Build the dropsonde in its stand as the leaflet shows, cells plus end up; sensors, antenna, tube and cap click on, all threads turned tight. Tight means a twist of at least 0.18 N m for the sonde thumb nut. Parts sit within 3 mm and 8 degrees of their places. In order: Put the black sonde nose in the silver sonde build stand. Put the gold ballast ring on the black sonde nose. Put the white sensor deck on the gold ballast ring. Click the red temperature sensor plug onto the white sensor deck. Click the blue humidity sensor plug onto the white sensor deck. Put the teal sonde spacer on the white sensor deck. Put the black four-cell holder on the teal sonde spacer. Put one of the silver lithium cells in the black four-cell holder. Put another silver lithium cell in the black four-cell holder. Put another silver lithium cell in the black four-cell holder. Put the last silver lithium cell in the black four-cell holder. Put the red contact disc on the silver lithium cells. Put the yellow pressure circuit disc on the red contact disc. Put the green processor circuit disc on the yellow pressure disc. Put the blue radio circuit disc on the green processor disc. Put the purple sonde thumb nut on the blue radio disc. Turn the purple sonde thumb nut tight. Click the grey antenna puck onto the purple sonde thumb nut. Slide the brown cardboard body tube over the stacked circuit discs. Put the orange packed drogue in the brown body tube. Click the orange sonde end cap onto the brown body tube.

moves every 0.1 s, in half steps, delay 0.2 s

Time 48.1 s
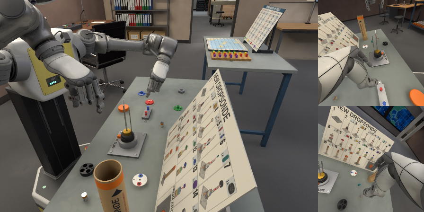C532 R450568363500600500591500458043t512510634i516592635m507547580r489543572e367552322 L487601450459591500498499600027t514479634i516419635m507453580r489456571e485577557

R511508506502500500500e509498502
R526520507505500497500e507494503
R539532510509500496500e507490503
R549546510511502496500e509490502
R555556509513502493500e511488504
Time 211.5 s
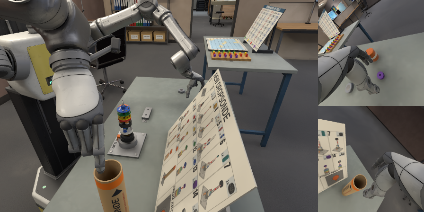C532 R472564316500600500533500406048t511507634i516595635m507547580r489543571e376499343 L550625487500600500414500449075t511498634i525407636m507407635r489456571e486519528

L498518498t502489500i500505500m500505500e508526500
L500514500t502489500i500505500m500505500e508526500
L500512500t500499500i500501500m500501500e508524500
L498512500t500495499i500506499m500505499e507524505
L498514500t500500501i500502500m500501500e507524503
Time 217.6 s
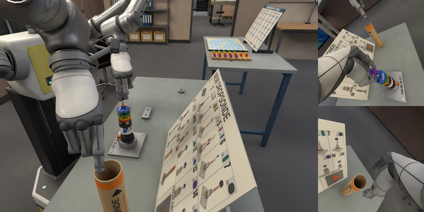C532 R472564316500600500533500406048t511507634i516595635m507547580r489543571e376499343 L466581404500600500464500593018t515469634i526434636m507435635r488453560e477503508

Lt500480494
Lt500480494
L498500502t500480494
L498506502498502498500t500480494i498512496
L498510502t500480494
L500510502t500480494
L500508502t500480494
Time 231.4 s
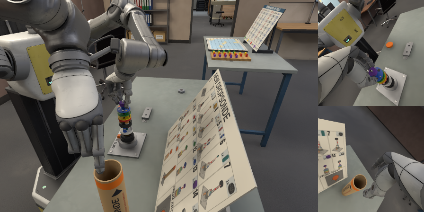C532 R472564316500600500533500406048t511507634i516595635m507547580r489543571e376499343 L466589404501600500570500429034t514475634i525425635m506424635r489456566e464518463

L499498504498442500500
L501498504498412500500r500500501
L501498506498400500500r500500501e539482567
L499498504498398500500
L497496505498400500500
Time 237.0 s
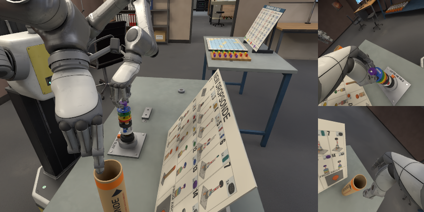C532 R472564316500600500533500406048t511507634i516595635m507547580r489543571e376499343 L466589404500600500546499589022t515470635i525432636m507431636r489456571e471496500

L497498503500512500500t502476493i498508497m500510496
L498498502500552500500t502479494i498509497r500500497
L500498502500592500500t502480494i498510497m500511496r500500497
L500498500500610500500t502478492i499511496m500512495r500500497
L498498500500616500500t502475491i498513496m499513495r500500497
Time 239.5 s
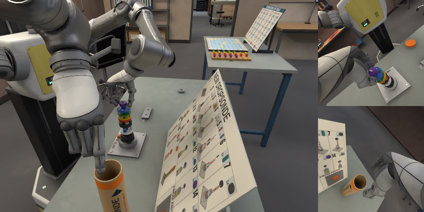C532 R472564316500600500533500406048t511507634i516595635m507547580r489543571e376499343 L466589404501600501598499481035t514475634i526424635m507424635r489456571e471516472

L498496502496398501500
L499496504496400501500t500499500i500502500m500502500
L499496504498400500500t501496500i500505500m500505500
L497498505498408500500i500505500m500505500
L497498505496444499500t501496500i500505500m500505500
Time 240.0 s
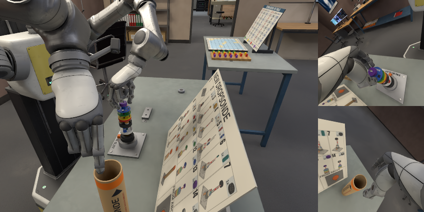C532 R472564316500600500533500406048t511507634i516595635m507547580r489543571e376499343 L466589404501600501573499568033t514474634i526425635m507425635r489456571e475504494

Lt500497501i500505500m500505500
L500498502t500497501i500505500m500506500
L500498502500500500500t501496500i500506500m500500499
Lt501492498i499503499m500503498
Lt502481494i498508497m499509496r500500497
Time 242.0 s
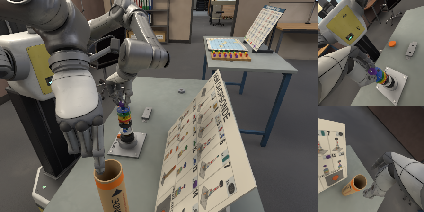C532 R472564316500600500533500406048t511507634i516595635m507547580r489543571e376499343 L466589404500600500573500432021t515469634i526432635m506431635r489455562e466519465

Lm500499500
Lt499504500i500494500m500495500r500500501
Lt499505500i500492499m500493499r500501504
Li500493500m500495500r500501506
Lt500502500i500498500r500501506
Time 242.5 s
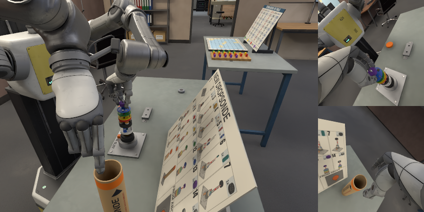C532 R472564316500600500533500406048t511507634i516595635m507547580r489543571e376499343 L466589404500600501570500429028t515472634i526428635m506427635r489456563e465519463

L498498502498488500500r500500504e500502500
L498498502498450498500
L499498504500416498500r500500501
L499498506500402500500r500500501
L501498506498400502500e537476578
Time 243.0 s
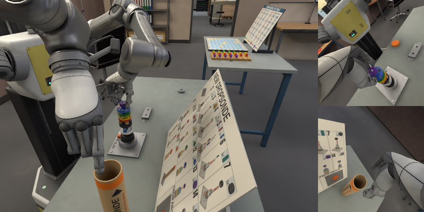C532 R472564316501600501533500406048t511507634i516595635m507547580r489543571e376499343 L466589403501600500586499448035t514475634i526424635m506424635r489457570e466518465

L499498504496400501500
L497498503496398501500
L497496505498398500500
L499496504498400500500t500499500i500502500m501502500e500452574
L499498504496400501500t501496500i500504500m501505500
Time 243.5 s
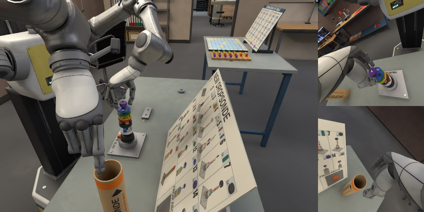C532 R472564316500600500533500406048t511507634i516595635m507547580r489543571e376499343 L466589404501600501592499539035t514475634i526424635m506424635r489457571e475510486

L499498504496412501500i500504500m500505500
L499496504498448500500i500504500m500505500
Lt500497501i500504500m500505500
L500500502498498498500i500504500m500505500
Lt501496500i500505500m500506500
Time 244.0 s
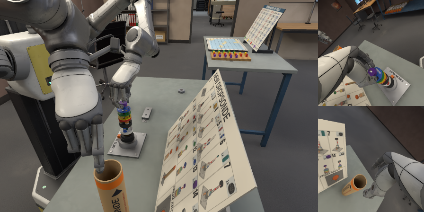C532 R472564316501600500533500406048t511507634i516595635m507547580r489543571e376499343 L466589404500600501546499589025t515471634i526429635m507430635r489457571e472497500

Lt500501500i500505500m500500499
Lt501490498i499503499m500504498
Lt502478494i498507497m499508496r500500497
Lt503473491i498509496m499511495
Lt502479493m499510496r500500497
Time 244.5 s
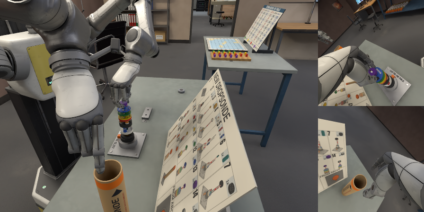C532 R472564316500600500533500406048t511507634i516595635m507547580r489543571e376499343 L466589404501600500546500589020t515469635i526432636m507433635r489457571e472497501

Lt502480493i499511496m500511496r500500497
L498498502500514500500t502479493i498512496r500500497
L498498500500556500500t502478493r500500497
L498498500502596500500t502477492r500499497
L500498502502612500500t502475491i498513496m499512495r500499497e511564420
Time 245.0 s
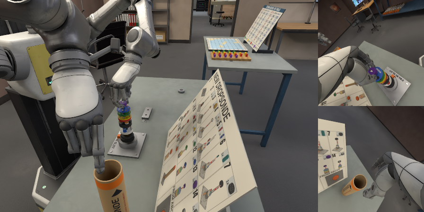C532 R472564316500600500533500406048t511507634i516595635m507547580r489543571e376499343 L466589404501600500554500584018t516468634i525432635m507434635r489456566e473498501

L498498502502614502500t502472489i498515495m499514494r500499497
L497498503502616502500t502471489
L498498502502616500500t502471489r500499498e471554394
L498498502502614500500t502471489
L497498503502604500500t501481494i499510497m500509496
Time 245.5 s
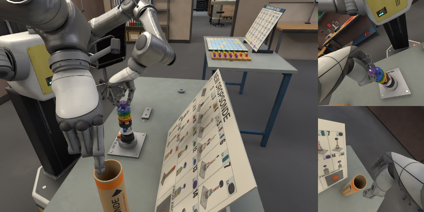C532 R472564316500600500533500406048t511507634i516595635m507547580r489543571e376499343 L466589404500600499600500495018t516467634i525432635m507434635r489455561e474513482

L497498503502580500500t500495499i500502499m500502499r500500501
L497498503502554498500t500501500i500499500m500499500r500501501
L498498502502526498500
Li500499500
Lt500500499m500499500
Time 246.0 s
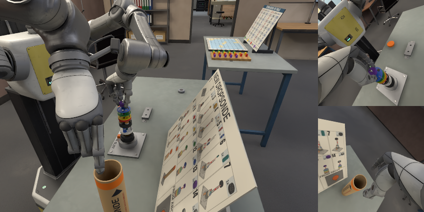C532 R472564316500600500533500406048t511507634i516595635m507547580r489543571e376499343 L466589404500600499571499430021t515469634i526430635m507433635r489455561e466519464

Lt500503500i500497500m500496500
Lt499507500i499493500m500491500r500501504
Lt499505500i500493500m500491500r500501506
Li500497500m500495500r500501506
Li500501500m500499500r500500505
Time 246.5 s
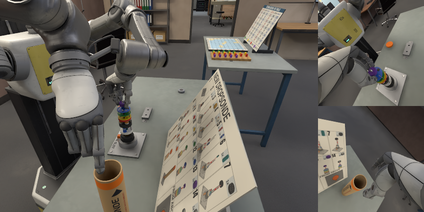C532 R472564316500600500533500406048t511507634i516595635m507547580r489543571e376499343 L466589403500600500570500429032t515474634i525425635m507426635r489456564e465520463

Lm500501500r500500504
L499498504500496500500
L499498504500462500500e513502514
L499498504500424500500
L499498504498404500500
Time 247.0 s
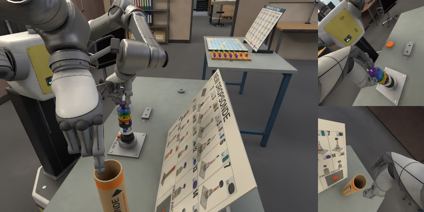C532 R472564316500600500533500406048t511507634i516595635m507547580r489543571e376499343 L466589403501600500574500432035t514475634i525424635m507424635r489457571e465519463

L499498506498400500500e539478575
L499498504498398500500
L498498502498398500500
L499496504496398501500e516458584
L499496504496400501500i500501500m500501500
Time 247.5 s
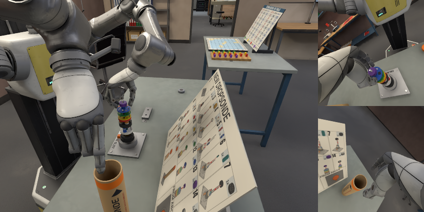C532 R472564316500600500533500406048t511507634i516595635m507547580r489543571e376499343 L466590404501600501599498515035t514475634i525424635m507424635r489457571e474513480

L499496504496400501500t501496500i500504500m500505500
L499498504498404500500i500504500
L497498505498436500500i500505500m500505500
Lt500497500i500505500m500505500
Lt500497500i500505500m500505500
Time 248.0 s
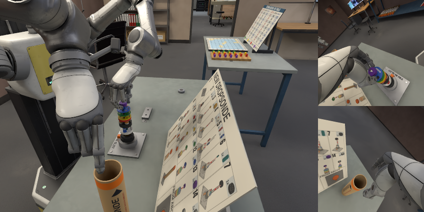C532 R472564316500600500533500406048t511507634i516595635m507547580r489543571e376499343 L466589404500600501550499586027t515472634i525428635m507428635r489457571e473499499

Lt501497500i500505500m500505500
L501498504t500499500i501500500m500501500
Lt501489497i499504498m500505497r500500499
L498498502500504500500t502478493i498509496m500510495r500500497
L498498502500542500500t503471489i498514495m499514493
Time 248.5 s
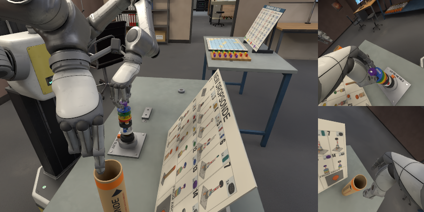C532 R472564316500600500533500406048t511507634i516595635m507547580r489543571e376499343 L466589404500600500546500589022t515471634i526432636m507432636r489457571e472498501

L498498502500586500500t503472490r500500497
L500498500500610500500t503473490i498514495m499515493r500500497e517566429
L500498500500614500500t502473491m500515494r500500497
L498498500502616500500t502473490r500500497
L496498501502616500500t502473490m499514494r500499497e472554391
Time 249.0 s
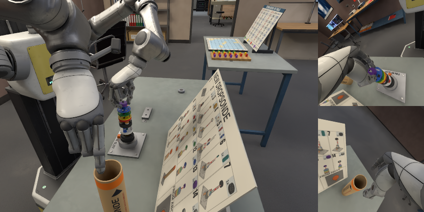C532 R472564316500600500533500406048t511507634i516595635m507547580r489543571e376499343 L466589404501600500590500544019t516468633i526434635m506433635r489456566e476507493

L496498501502614500500t502473490r500499497
L497498503502610500500t502478493i498511497m499512495
L497498503504590499500t501491498i499504499m501505498r500501501
L497498503504562499500t500501500i500500499m501500500r500501502
L497498503502532498500i500499500m501499500
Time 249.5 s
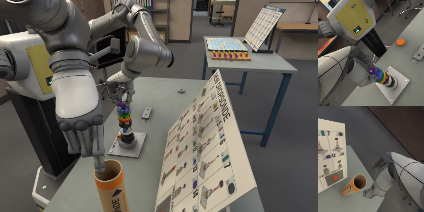C532 R472564316500600500533500406048t511507634i516595635m507547580r489543571e376499343 L466589404500600499583500445019t516468634i526433635m506433635r489456562e469518469

Lm500499500
Lt500500499i500499500m500499500
Lt500502500i500498500m500498500
Lt499506500i500494500m500492500r500500502
Li500493500m500493500r500500504
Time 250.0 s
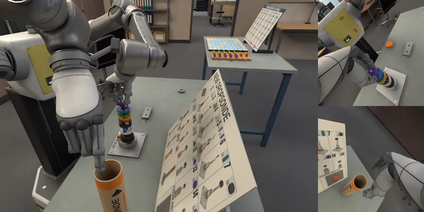C532 R472564316500600500533500406048t511507634i516595635m507547580r489543571e376499343 L466589404501600500570500429024t515471633i526431635m507430636r489456564e465520463

Lt500502500i500495500r500500505
L499498504500496500500i500498500m499500499r500500504
L501498504500464500500r500500503e512502516
L501500504498424500500r500500502
L499500504498404500500
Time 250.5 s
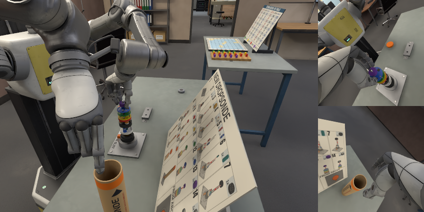C532 R472564316500600500533500406048t511507634i516595635m507547580r489543571e376499343 L466589403501600500574500432034t514475634i526424635m507424635r489457570e465520463

L499498506498400500500
L499496504498398500500e532470581
L497496503498398502500
L497496503496400501500
L499496504496400501500i500501500e505452579
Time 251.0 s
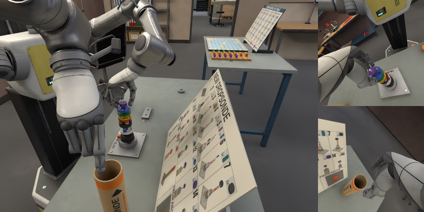C532 R472564316500600500533500406048t511507634i516595635m507547580r489543571e376499343 L466590404501600501599498515034t515474634i526424635m506424635r489457571e474514481

L499496504496398501500t500497500i500504500m500504500
L499498504498402500500i500504500
L499498504498436500500i500504500
Lt500497500i500504500m500504500
Li500504500
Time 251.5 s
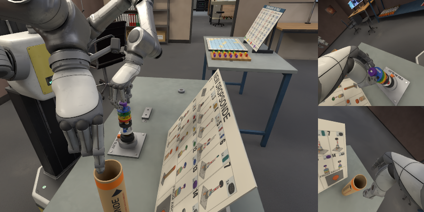C532 R472564316500600500533500406048t511507634i516595635m507547580r489543571e376499343 L466589404500600501550499587028t515472634i526428635m506428635r489457571e473499499

Lt500497500i500504500m500504500
Lt500500501i500505500m500504500
Lt500502500i500499500m500504500
Lt501492498i499504499m500502499r500500499
Lt502479494i498508497m500506497r500500497
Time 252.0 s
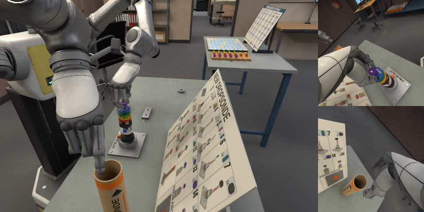C532 R472564316500600500533500406048t511507634i516595635m507547580r489543571e376499343 L466589404500600500546500589022t515471634i526433636m506433635r489457571e472498501

L498498502500520500500t501485496i499506498m500504498
L498498502500566500500t501486496i499508497m500506497r500500497
L498498502500600500500t501484495i498510497m500508497r500500497
L500500502500612500500t501481494i498511497m500509496r500500497
L498498500502614500500t502478492i498512496m500510495r500500497e493560403
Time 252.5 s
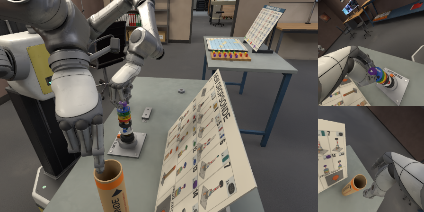C532 R472564316501600500533500406048t511507634i516595635m507547580r489543571e376499343 L466589404501600500572499569019t516468633i526432635m506433635r489457567e475502498

L496498501502616500500t502475491i498514495m500511495r500499497
L496498501502616500500t502474491m500512495r500499497
L498498502502614500500t502475491r500499497e455540397
L497498503504600499500t501485496i498508498m499507498r500500499
L497498503504576499500t500499500i500501500m500501500r500501502
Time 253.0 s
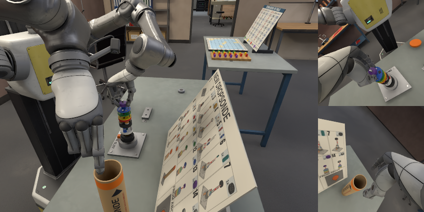C532 R472564316500600500533500406048t511507634i516595635m507547580r489543571e376499343 L466590403500600499596499471018t516467633i526433635m507433634r489456562e473517476

L497498503502546500500t500501500i500499500m500499500
L498498502502520498500
Lt500500499i500499499m500499499
Lt500501500i500499500
Lt499504500i500496500m500496500
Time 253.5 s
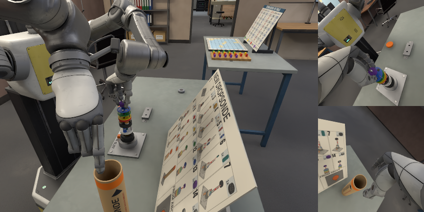C532 R472564316500600500533500406048t511507634i516595635m507547580r489543571e376499343 L466589403500600500570500429022t515469634i527431635m507431635r489456564e465520463

Lt499505500i499493500m500493500r500500503
L499498504t499504500m500493500r500500505
L499498504498492500500i499497500m500497500r500500506
L499498504498454500500
L499500504500418500500
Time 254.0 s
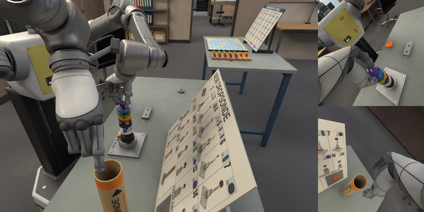C532 R472564316500600500533500406048t511507634i516595635m507547580r489543571e376499343 L466589403501600500571500429034t515474634i526424635m507424635r489457568e465520463

L501500506500402500500r500500501e539486565
L499498504498398500500
L497496505496398501500
L499496504496400501500
L499496504498400500500e513458581
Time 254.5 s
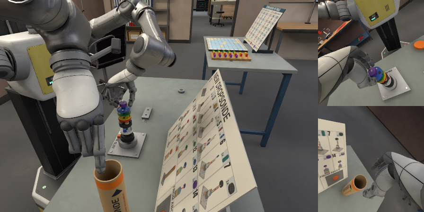C532 R472564316500600500533500406048t511507634i516595635m507547580r489543571e376499343 L466590403501600501600499500035t514475634i525424635m507424635r489457571e473515477

L498498502498400500500i500501500
L498498502496400501500t500497500i500504500m500504500
L499498504496408501500i500504500
L499496506498444500500t500497500i500504500
Lt500497500i500504500m500504500
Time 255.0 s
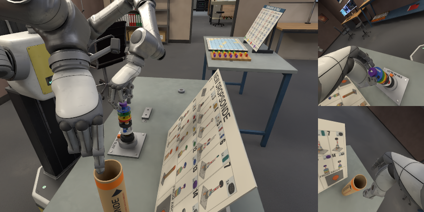C532 R472564316500600501533500406048t511507634i516595635m507547580r489543571e376499343 L466590404501600501560499580031t515473634i525426635m507426635r489457571e475503497

L498498502498498498500i500504500
Lt500497500i500504500m500504500
L498498502i500505500m500504500
L498498502t500497501i500499500
L498498502500510500500t500499500i500501500m500499500
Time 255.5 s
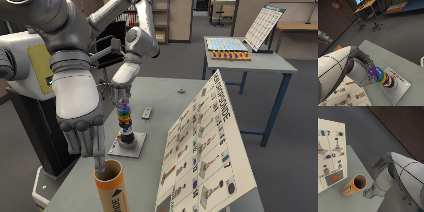C532 R472564316500600500533500406048t511507634i516595635m507547580r489543571e376499343 L466589404501600500546500589022t515470634i526431636m507431635r489457571e473498501

L498500502500552500500t501487497i499506498m500504498r500500499
L500500502500592500500t502478493i498513496m500509496r500500497e523562448
L502500502502610502500t502479493
L498500500502614502500t502478492i498513496m499510496r500500497
L496500501502614500500t502475491i498515495m499511495r500500497
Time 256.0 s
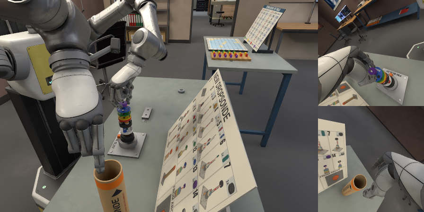C532 R472564316500600500533500406048t511507634i516595635m507547580r489543571e376499343 L466589404501600500581499558019t516467634i526432635m507433635r489457569e476505497

L497500503502614500500t502474490m499512495r500500497e468550392
L497500503502616500500t502475490r500500497
L498498500502610500500t501482494i498511497m500508497
L498498500502582500500t500495499i499503499m500502499r500500501
L497498503502554498500t500501500i500499500m501500500r500500502
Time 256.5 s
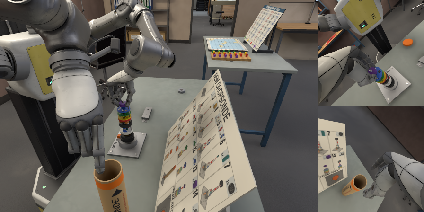C532 R472564316500600500533500406048t511507634i516595635m507547580r489543571e376499343 L466590404500600499590499457018t516466633i526432635m506433634r489456564e471518472

L497500505502528498500t500501500m500499500
Li500499500
Lt500501500m500499500
L498498502t500503500i499497500m500497500
Lt499506500i499493500m500493500r500500502
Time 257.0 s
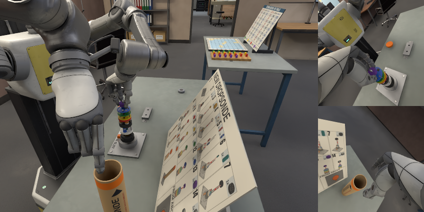C532 R472564316500600500533500406048t511507634i516595635m507547580r489543571e376499343 L466590404500600500570500429022t515469634i526430636m506431635r489456566e466520463

Li499493499m500493500r500500504
Li500497499r500500504
L499498504500478500500r500500503
L499498504500438500500i500501501m501500501e525500531
L501500504498410500500
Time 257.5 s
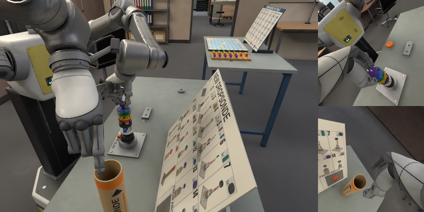C532 R472564316500600500533500406048t511507634i516595635m507547580r489543571e376499343 L466589403501600500572500430035t514475634i525423635m506424635r489457570e466520463

L501498504498400500500
L499498506498400500500e535474578
L499496504498400500500
L498496502498398500500
L499496504496398501500
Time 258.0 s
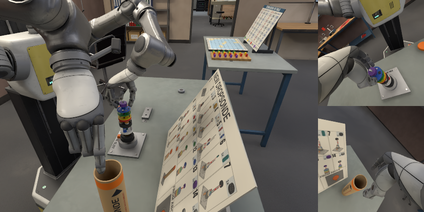C532 R472564316500600500533500406048t511507634i516595635m507547580r489543571e376499343 L466590404501600501600499507035t514475634i525424636m507424636r489457571e474515479

L499498504496398501500t500498501i500505500m500504500e498450574
L499498504496398501500t501496501i500507500m500506500
L499496504498422500500t501496500i500507499
L499496504498462498500t501494500i500507500m500506500
Lt501495500i500506500m500506500
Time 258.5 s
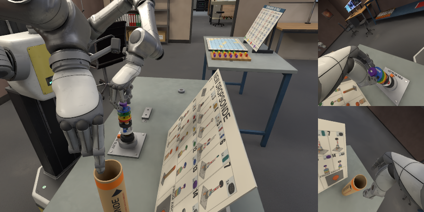C532 R472564316500600500533500406048t511507634i516595635m507547580r489543571e376499343 L466590404500600501554499584027t515472635i525429636m507428636r489457571e474502499

Lt500500499i500501500m500506500
Lt501494498i499504498m499503498
Lt502482495i499509497m499507496r500500498
Lt503476493i498511496m499509495r500500497
L498498502500526500500t502477493r500500497
